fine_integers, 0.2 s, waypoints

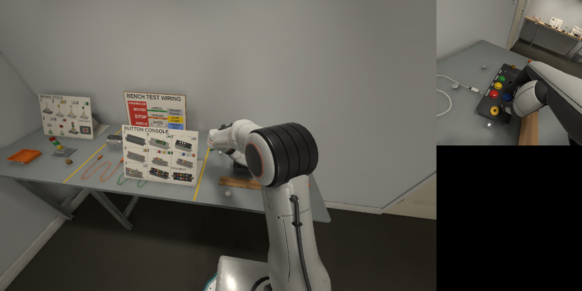R 645 104 925, 32 -3 -95, 0 -100 4, 10, tips 21 44 176, 22 88 178, 9 62 94, -14 59 84, -31 57 76. Base. Head 8 41. Camera 25 169 1578, 75 11 -66, 14 -99 0
64481,10396,92530,30664,109,4967,1039,2130,4353,17637,2180,8794,17836,916,6250,9420,-1393,5891,8369,-3079,5735,7579,0,0,0,1413,7154

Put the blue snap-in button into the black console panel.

64468,10342,92283,30625,98,4925,0,2129,4703,17587,2230,8342,17736,913,6307,9258,-1489,5989,8172,-2981,5833,7480,0,1,0,1387,7150
